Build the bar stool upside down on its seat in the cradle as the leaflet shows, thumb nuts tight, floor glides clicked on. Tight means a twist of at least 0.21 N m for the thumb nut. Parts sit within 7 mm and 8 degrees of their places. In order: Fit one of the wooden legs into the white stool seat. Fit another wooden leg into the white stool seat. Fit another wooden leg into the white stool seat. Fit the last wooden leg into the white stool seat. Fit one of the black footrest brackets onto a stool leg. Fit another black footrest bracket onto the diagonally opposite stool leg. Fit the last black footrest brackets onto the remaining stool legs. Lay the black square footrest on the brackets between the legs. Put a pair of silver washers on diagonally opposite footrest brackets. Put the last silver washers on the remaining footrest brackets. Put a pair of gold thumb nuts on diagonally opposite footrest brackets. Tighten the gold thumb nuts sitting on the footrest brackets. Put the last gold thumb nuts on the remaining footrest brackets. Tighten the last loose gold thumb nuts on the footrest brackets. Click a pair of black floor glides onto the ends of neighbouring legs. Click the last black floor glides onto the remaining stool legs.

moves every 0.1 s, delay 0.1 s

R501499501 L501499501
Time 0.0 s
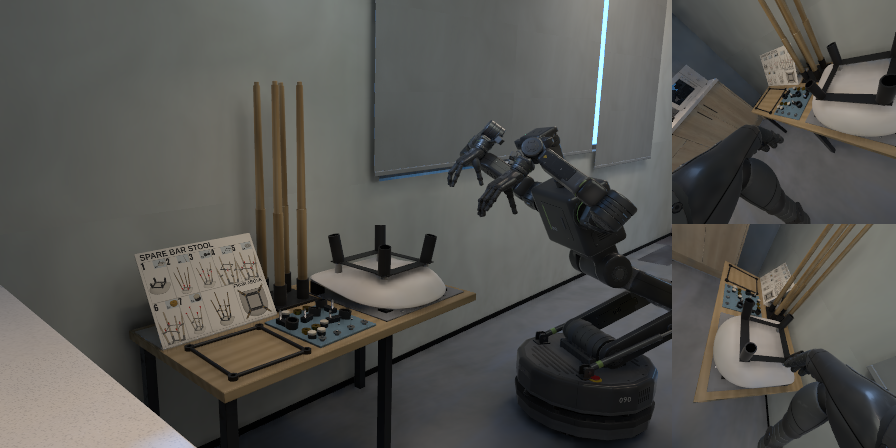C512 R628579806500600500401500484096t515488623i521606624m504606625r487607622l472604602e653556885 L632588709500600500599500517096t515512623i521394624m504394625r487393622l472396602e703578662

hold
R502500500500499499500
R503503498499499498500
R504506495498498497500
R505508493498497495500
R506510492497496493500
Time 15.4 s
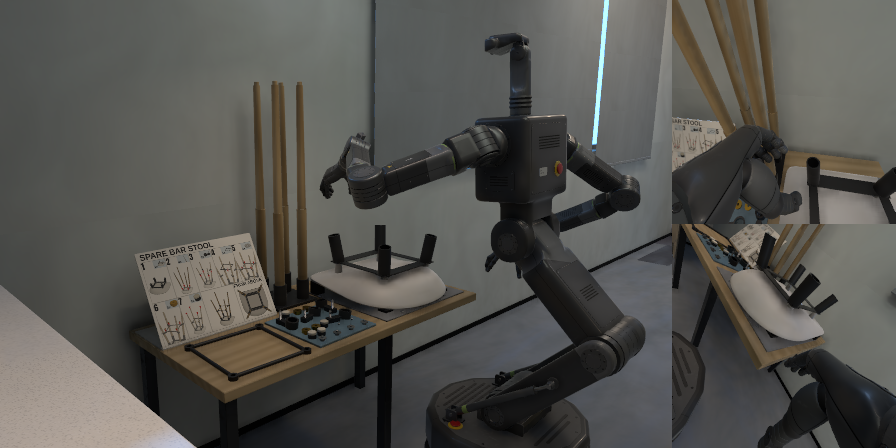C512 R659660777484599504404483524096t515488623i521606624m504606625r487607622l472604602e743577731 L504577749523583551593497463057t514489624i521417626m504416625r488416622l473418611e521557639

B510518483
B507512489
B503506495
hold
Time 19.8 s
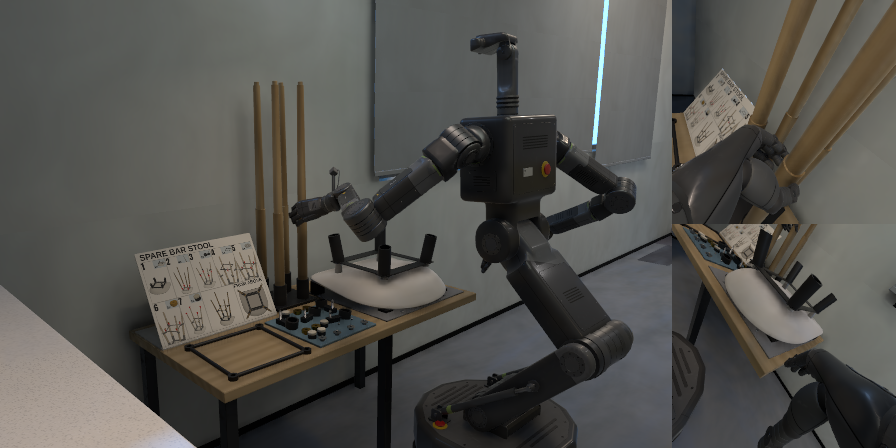C512 R655660773484599505406483529096t515488623i521606624m504606625r487607622l472604602e736577722 L471599755472550582594500533033t515479624i521432626m504432626r488431622l472431609e522582647

Lt501481496i500511497m500503498r500505500
Lt503464488i499519494m500507496
Lt505455481i499524491m500511495
Lt505458481i499526490m500512495r500501500
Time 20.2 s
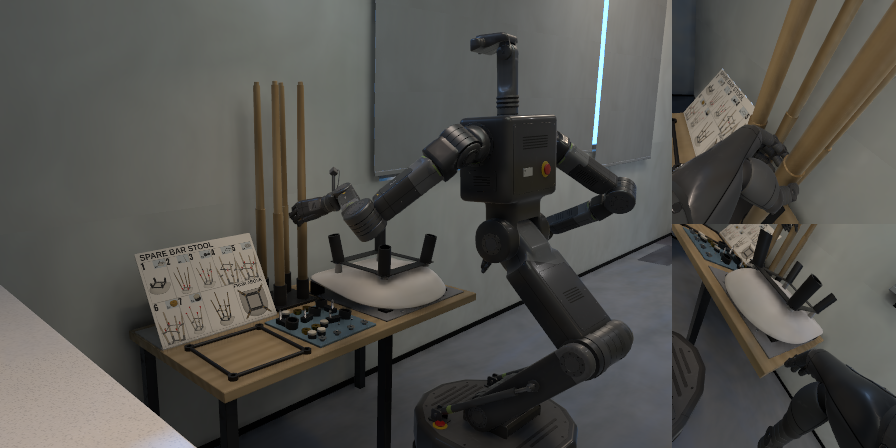C512 R655660773484599505406483529096t515488623i521606624m504606625r487607622l472604602e736577722 L471599755472550582594500533030t515477624i521432626m504432625r488437622l472436609e522582647

Lt505458481i499528489m501514495r500507498l500502500
hold
hold
hold
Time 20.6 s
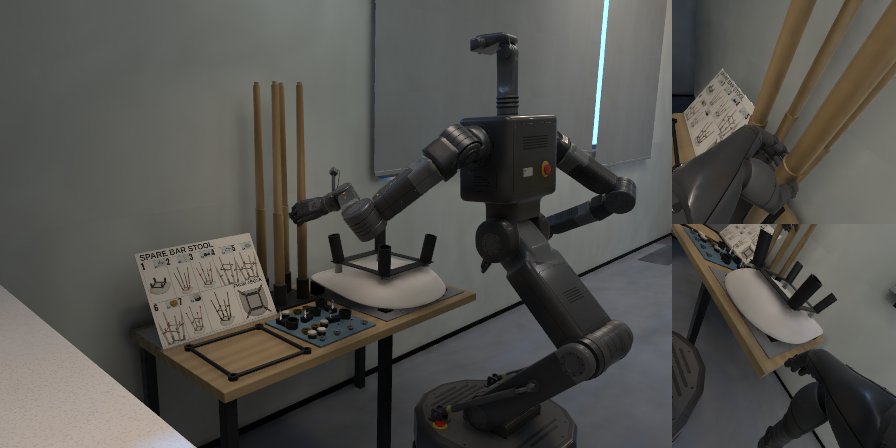C512 R655660773484599505406483529096t515488623i521606624m504606625r487607622l472604602e736577722 L471599755472550582594500533029t515476624i521432626m504432625r487438622l472438609e522582647

hold
hold
L499500501
hold
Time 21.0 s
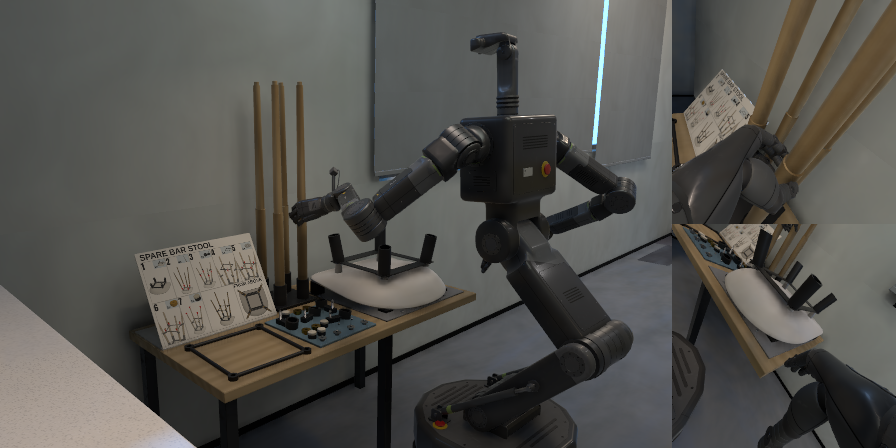C512 R655660773484599505406483529096t515488623i521606624m504606625r487607622l472604602e736577722 L471599755472550582594500533029t515476624i521432626m504433625r487438622l472438609e522582647

hold
L499500501
hold
hold
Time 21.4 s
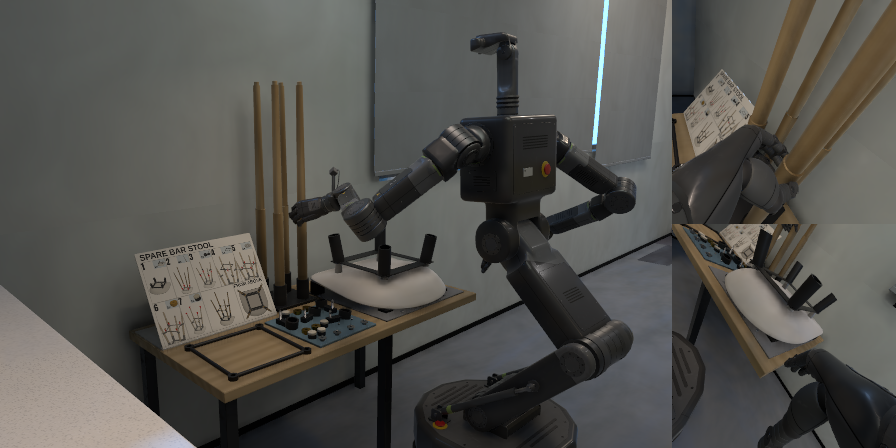C512 R655660773484599505406483529096t515488623i521606624m504606625r487607622l472604602e736577722 L471599755472550582594500533029t515476624i521432626m504433625r487438622l472438609e522582647

L499484501
L499468501
L499454501r501507497e488484502
L501452500e487482503
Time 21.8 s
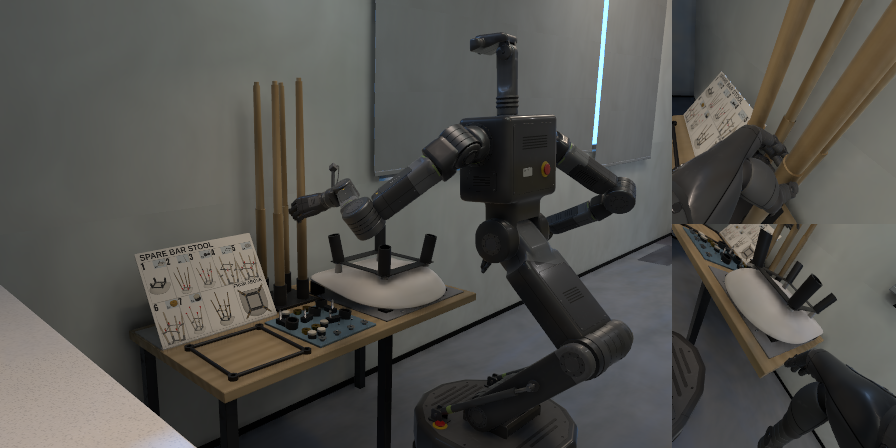C512 R655660773484599505406483529096t515488623i521606624m504606625r487607622l472604602e736577722 L471593755472550582594500533029t515476624i521432626m504433625r487438622l472438609e520580648

L503449500500501500500e488482504
L506451500500502500500e489483505
L514455501499504500500e490484504
L522459501498506499500e491485504
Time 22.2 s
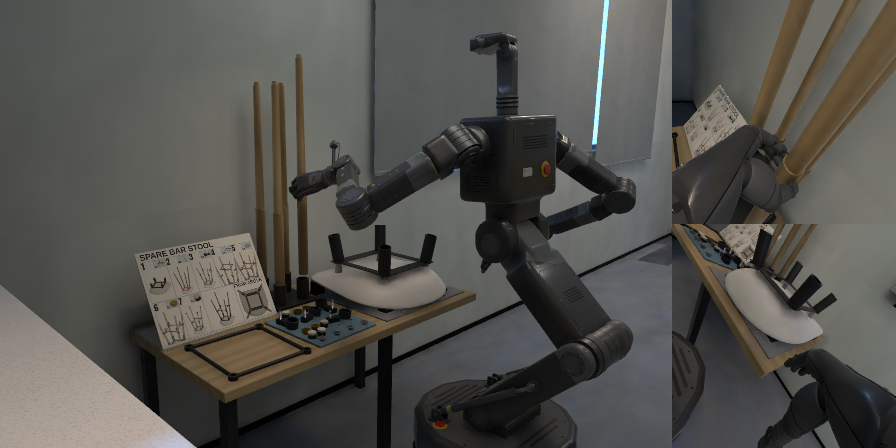C512 R655660773484599505406483529096t515488623i521606624m504606625r487607622l472604602e736577722 L472574755473550582595500532028t515476624i521432626m504433625r487439621l472438609e515573649

L526463501497507498500e492485505
L527467501497507498500e493486506
L527470502497507499500e494487507
L527472502497507499500m500513495r501505498e494488509
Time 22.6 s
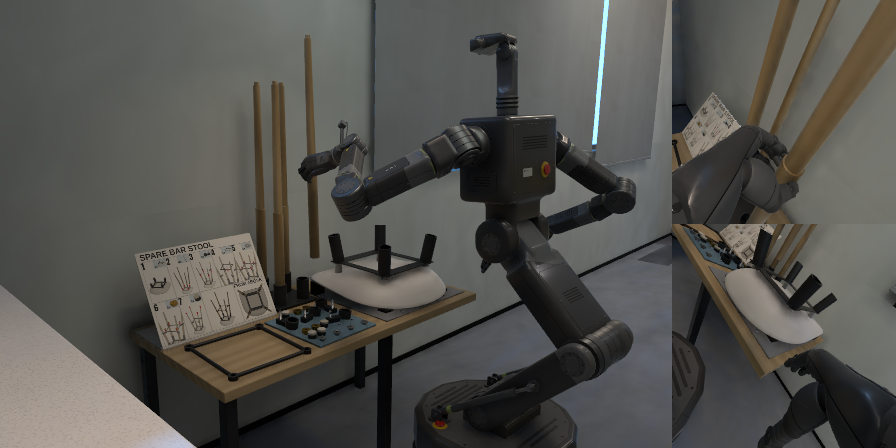C512 R655660773484599505406483529096t515488623i521606624m504606625r487607622l472604602e736578722 L482559755481554582597499524028t515476624i521432626m504433625r487439621l472438609e512568651

L528473504497507499500e494488513
L529473507497508499500
L531473512497508499500
L532476517497509499500
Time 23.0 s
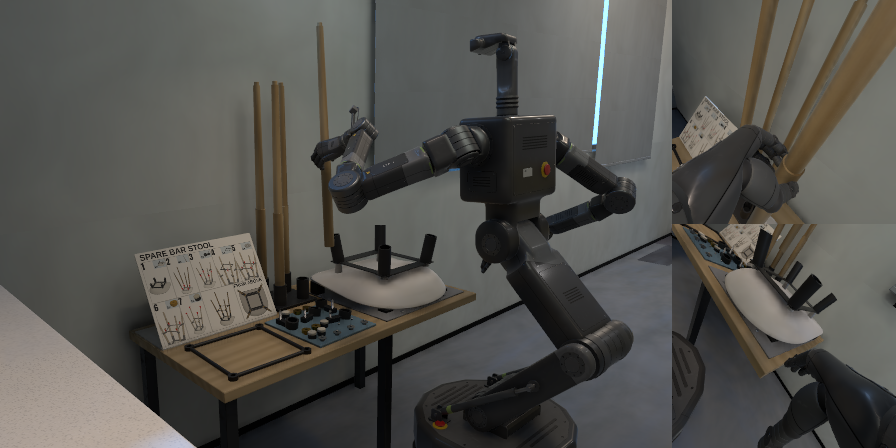C512 R655660773484599505406483529096t515488623i521606624m504606625r487607622l472604602e736578722 L494549756490558581599498514028t516476624i521432626m504433625r487439621l472438609e510563656

L534479525497509499500
L535482532497509499500e502488541
L533486538497509499500e505488542
L531490542498509499500e508489542
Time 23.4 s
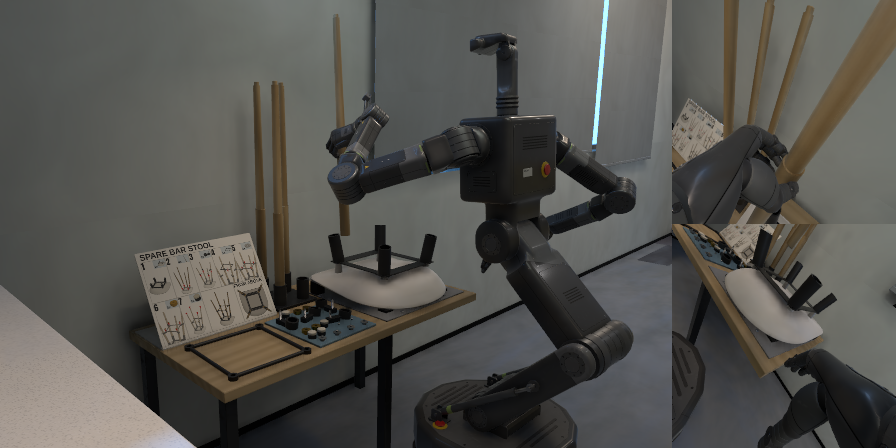C512 R655660773484599505406483529096t515488623i521606624m504606625r487607622l472604602e736578722 L508540766500561579600497502028t515476624i521432626m504433625r487439621l472438609e510559670

L529494545499508499500e511492542
L528496546499508499500e513492541
L525496547498508499500e515491540
L524496547498508500500e517489538
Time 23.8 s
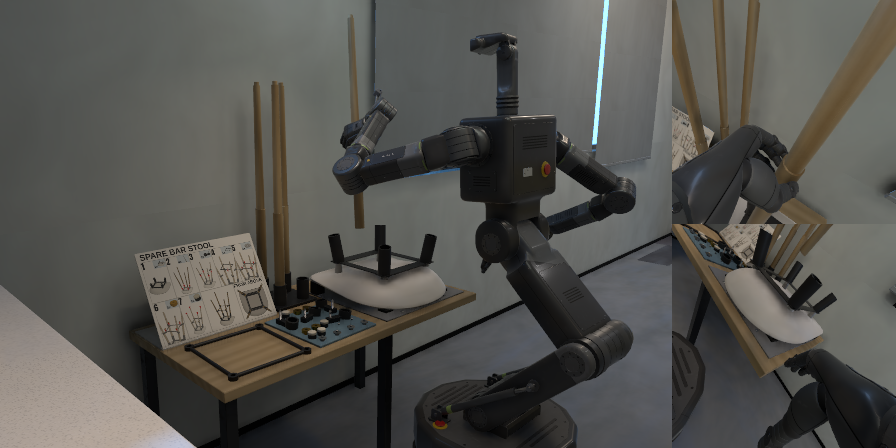C512 R655660774484599505406483529096t515488623i521606624m504606625r487607622l472604602e736578722 L521538783510563577599496490028t516476624i521432626m504433625r487439621l472438609e514555688

L522497548499507500500e519488537
L521497549499507500500e521487536
L519497549499506499500e522486535
L518497549499506499500e524484534
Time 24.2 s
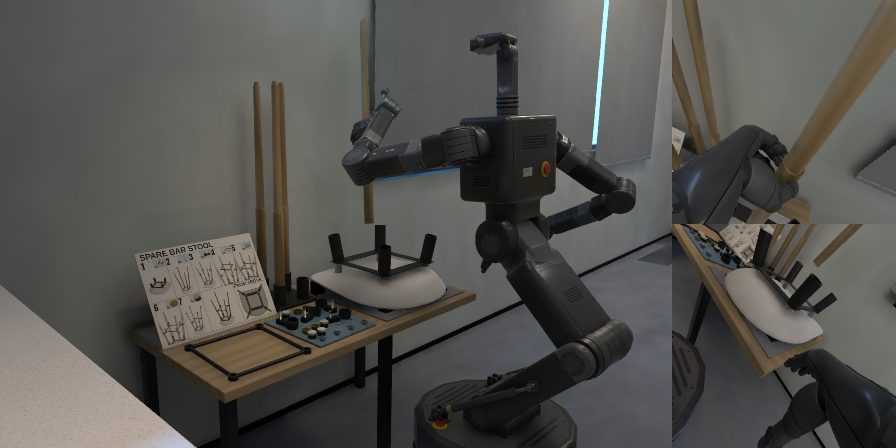C512 R655660774484599505406483529096t515488623i521606624m504606625r487607622l472604602e736577722 L531537804518566573598495480028t516476624i521432626m504433625r487439621l472438609e522550703

L518498549499507500500e527483533
L517499549499507500500e529480532
L518502549498506500500e529472529
L517506547498506500500t503458481r501504499e528467525
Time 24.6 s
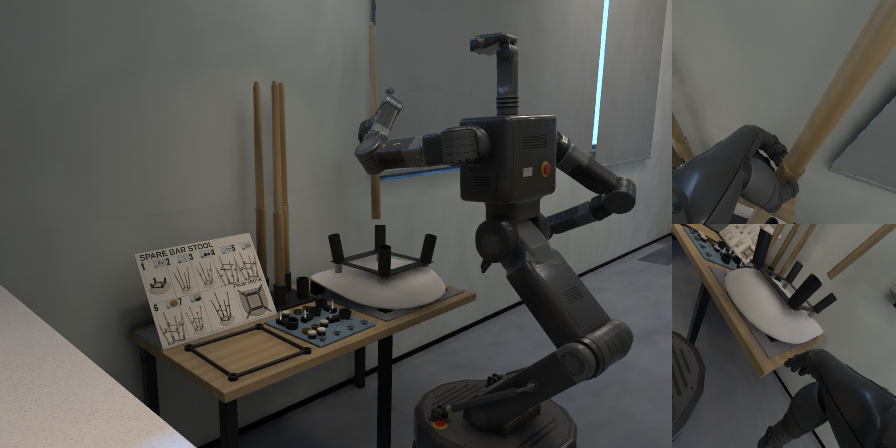C512 R655660774484599505406483529096t515488623i521606624m504606625r487607622l472604602e736577722 L540537824526568569595494470028t516476624i521432626m504433625r487439621l472438609e533543717

L513511537499505500500e523472518
L507515525500503500500e516482511
L502511511e508492505
L499503503501500500500e503497502
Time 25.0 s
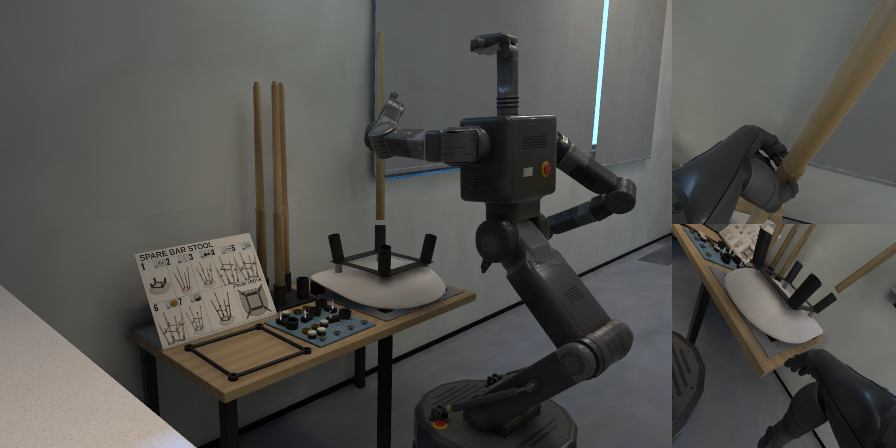C512 R655660774484599505406483529096t515488623i521606624m504606625r487607622l472604602e736578722 L546543840530570565593493464028t515476624i521432626m504433625r487439621l472438609e543532725

hold
L498499498
hold
L499501498
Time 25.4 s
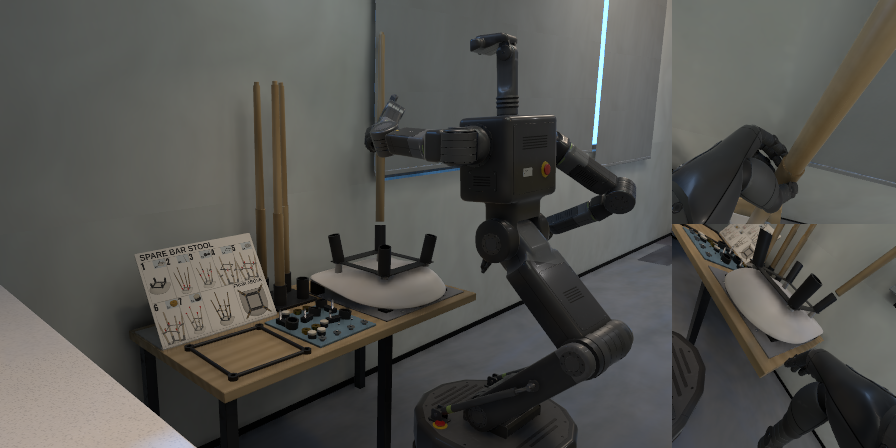C512 R655660774484599505406483529096t515488623i521606624m504606625r487607622l472604602e736578722 L546544841531569565593494463028t515476624i521432626m504433625r488439621l472438609e543531725

L500506498e498501499
L500509498e497501498
L500509497e496501497
L499507497e496500497
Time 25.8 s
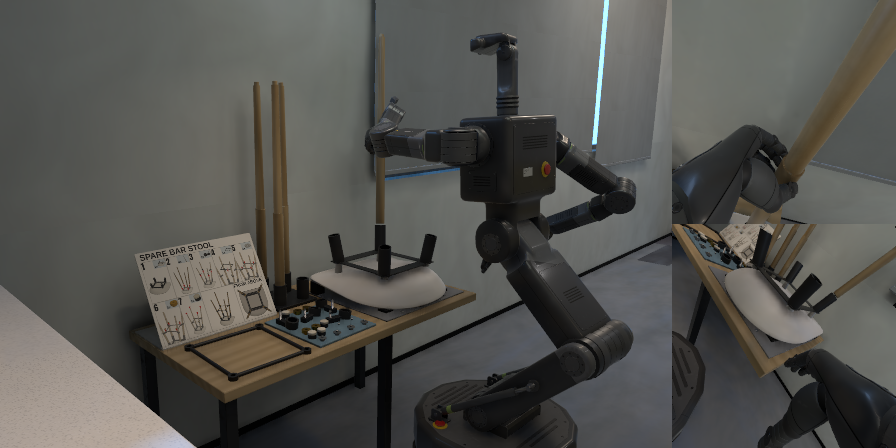C512 R655660774484599505406483529096t515488623i521606624m504606625r487607622l472604602e736578722 L546546841530569565593494464028t515476624i521432626m504433625r488439621l472438609e542532724

hold
hold
hold
hold
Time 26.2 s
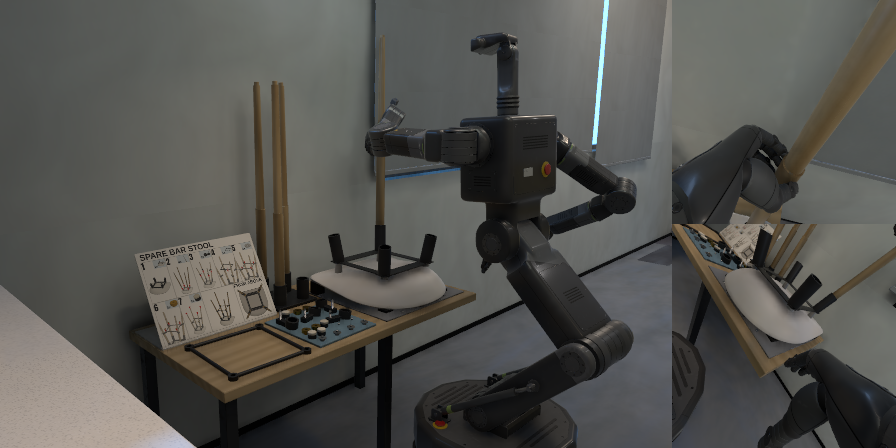C512 R655660773484599505406483529096t515488623i521606624m504606625r487607622l472604602e736578722 L547547840530569566593494463028t515476624i521432626m504433625r488439621l472438609e541532724

L499499500
L499494501
L499494501e503492502
hold
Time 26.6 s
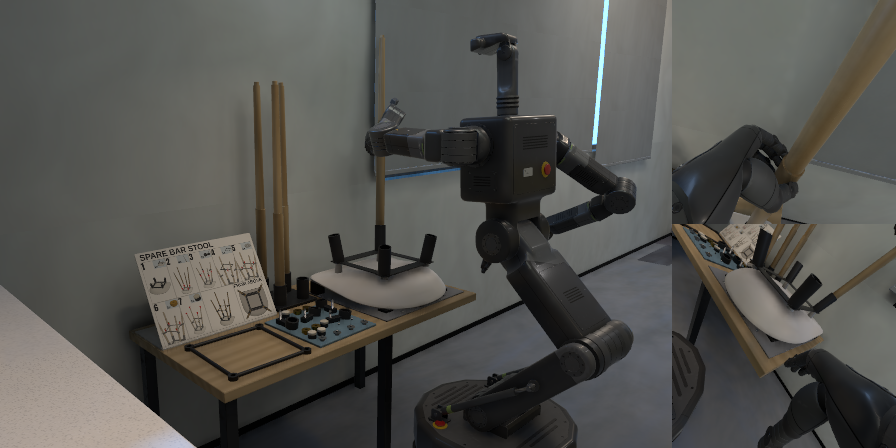C512 R655660774484599505406483529096t515488623i521606624m504606625r487607622l472604602e736578722 L546547841530569565593494464028t515476624i521432626m504433625r488439621l472438609e542531724

hold
L499497498
hold
hold
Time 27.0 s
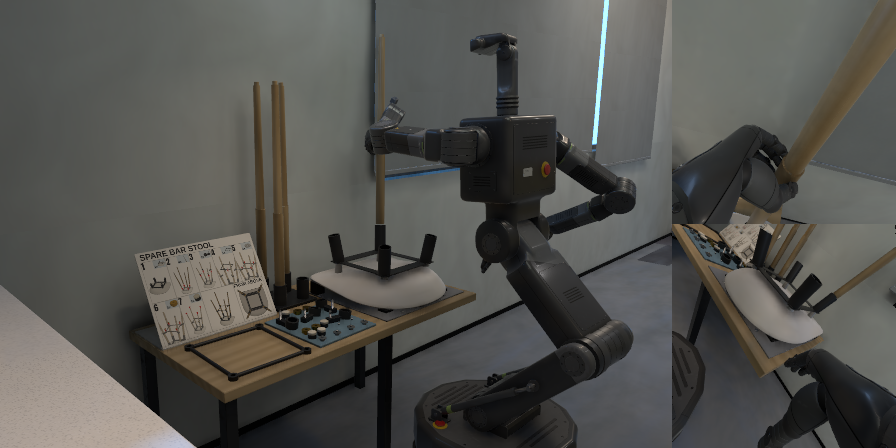C512 R655660774484599505406483529096t515488623i521606624m504606625r487607622l472604602e736578722 L546546841530569565593493464028t515476624i521432626m504433625r488439621l472438609e542530724

hold
L500497497
L500496497
hold
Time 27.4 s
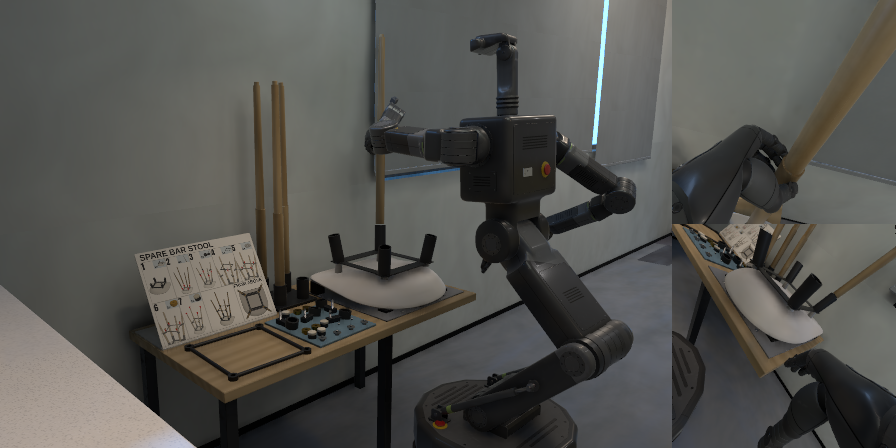C512 R655660774484599505406483529096t515488623i521606624m504606625r487607622l472604602e736578722 L546546841530569565593493464028t515476624i521432626m504433625r488439621l472438609e541530724

hold
hold
L500501499
L500504498e499499500
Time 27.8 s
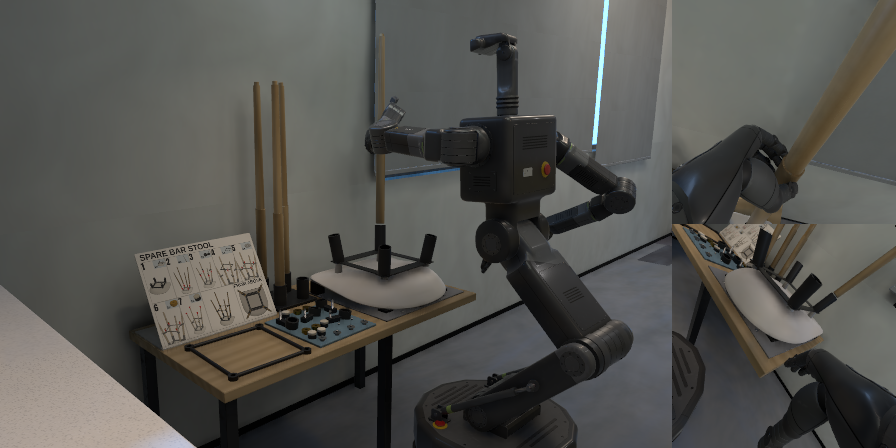C512 R655660774484599505406483529096t515488623i521606624m504606625r487607622l472604602e736578722 L546546841530569565593494464028t515476624i521432626m504433625r488439621l472438609e541529724

L500505497e497497498
L499504497t505458481e497496498
L499502498
hold
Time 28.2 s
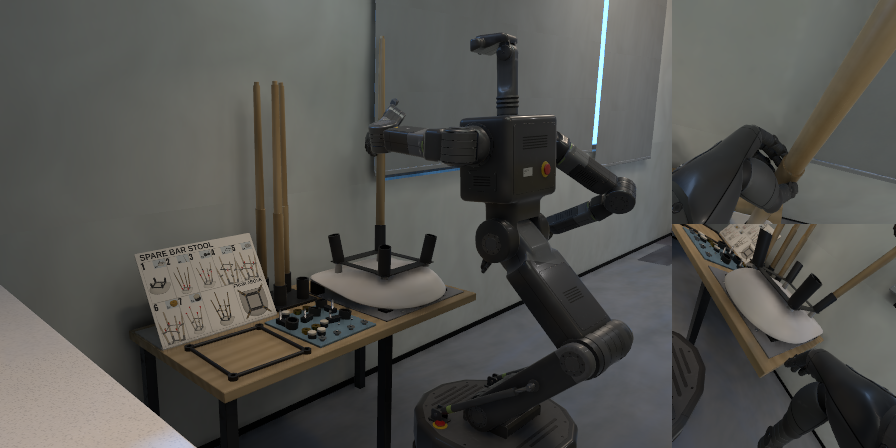C512 R655660774484599505406483529096t515488623i521606624m504606625r487607622l472604602e736578722 L547548840530569565593494464028t515476624i521432626m504433625r488439621l472438609e540529723

hold
L498500497
L497503496501500499500e495499497
L497505496e495497497
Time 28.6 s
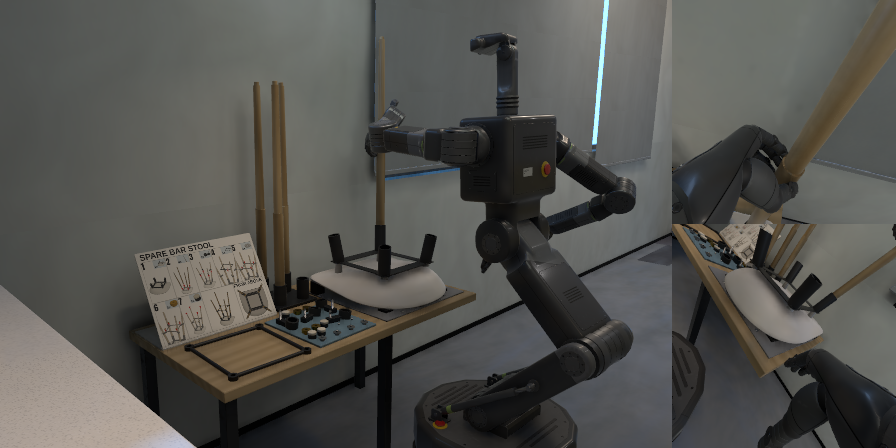C512 R655660774484599505406483529096t515488623i521606624m504606625r487607622l472604602e736578722 L546549840531569565593494463028t515476624i521432626m504433625r488439621l472438609e540529723

L498505497e497497498
Le499498499
hold
hold
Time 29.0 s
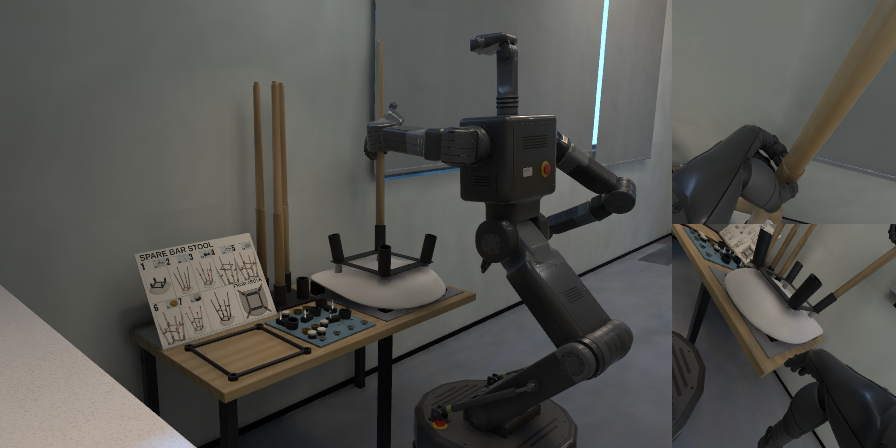C512 R655660774484599505406483529096t515488623i521606624m504606625r487607622l472604602e736577722 L546551840531569566593493463028t515476624i521432626m504433625r488439621l472438609e538528722

L499498498
hold
L499503497
L499513496e496503497
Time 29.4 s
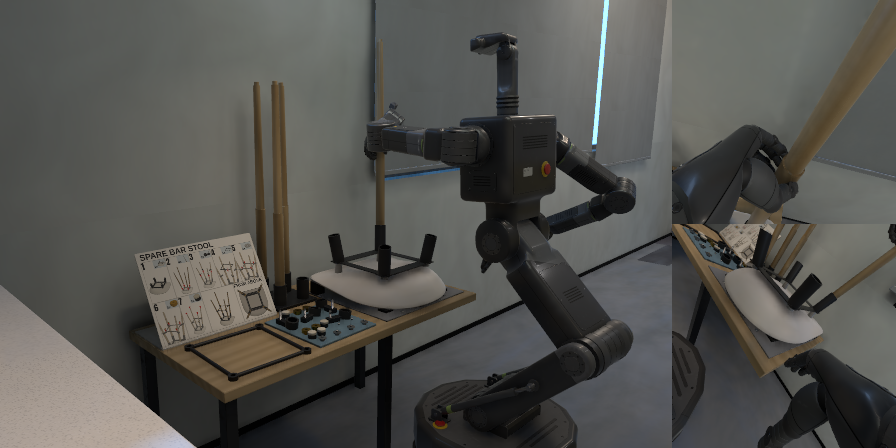C512 R655660774484599505406483529096t515488623i521606624m504606625r487607622l472604602e736577722 L546551839531569566593493463028t515476624i521432626m504433625r488439621l472438609e538528722

L499523494e494508496
L499529493e493513495
L499530492e493516495
L499529492e494516495
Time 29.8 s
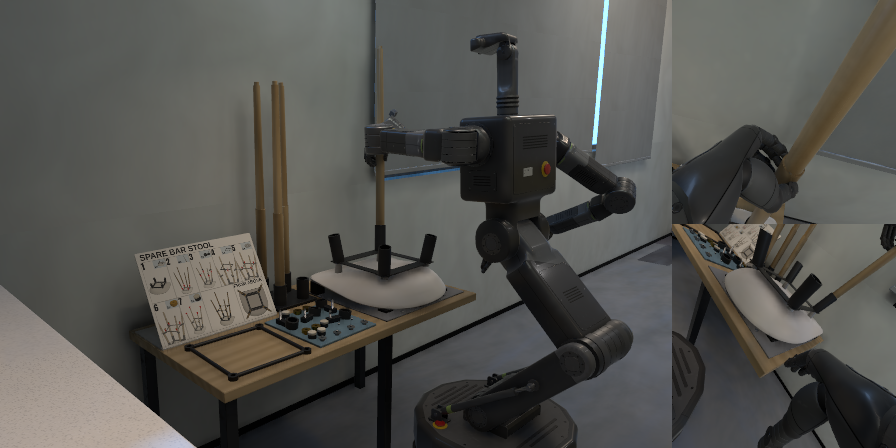C512 R655660774484599505406483529096t515488623i521606624m504606625r487607622l472604602e736577722 L546560838531569566593493464028t515476624i521432626m504433625r488439621l472438609e536531720

L499522494e496512496
L499516495
L499510497
hold
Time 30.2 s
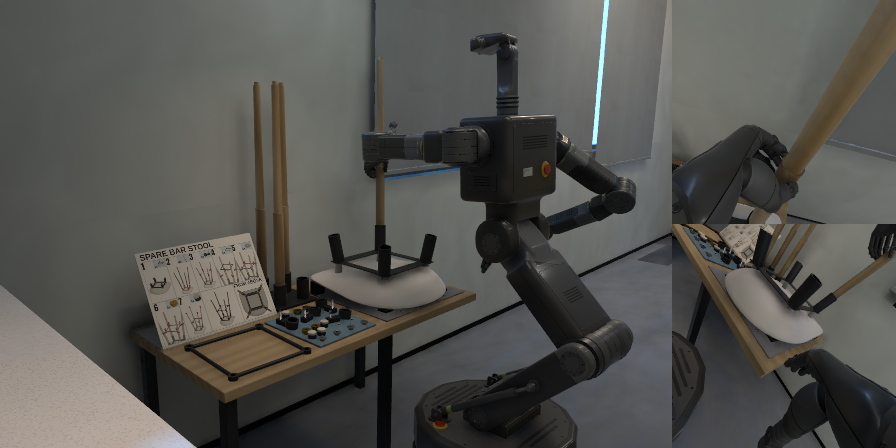C512 R655660774484599505406483529096t515488623i521606624m504606625r487607622l472604602e736578722 L546570836531569566593493463028t515476624i521432626m504433625r488439621l472438609e534537718

hold
L499502499t503467489i499522493m500510497r500503499
Lt501488497i499507498m500504499r500501500
Lt500501500i500499500m500499500r500499500l500499500
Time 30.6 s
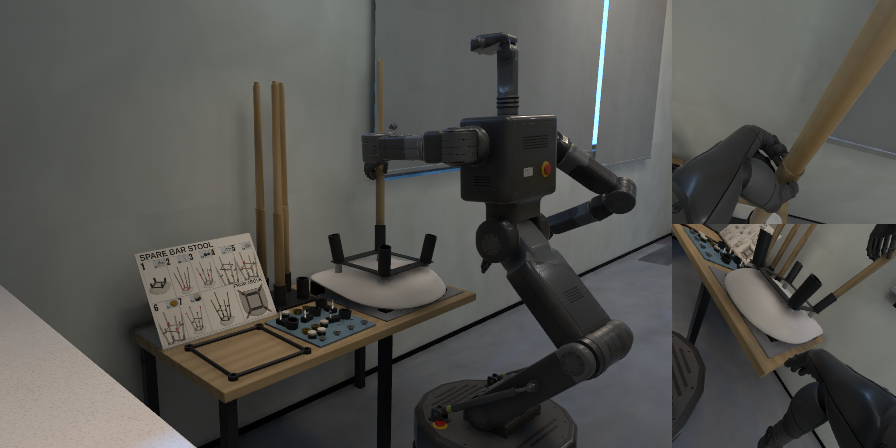C512 R655660774484599505406483529096t515488623i521606624m504606625r487607622l472604602e736578722 L546571836531568566593493463029t515476624i521432626m504433625r488439621l472438609e534537718

Lt500501500i500499500m500499500r500498500l500498500
Lt500501500i500499500m500498500r500497500l500497500
Lt499501500i500498500m500498500r500497500l500497500
Lt499505500i500495500m500495500r500493500l500493500
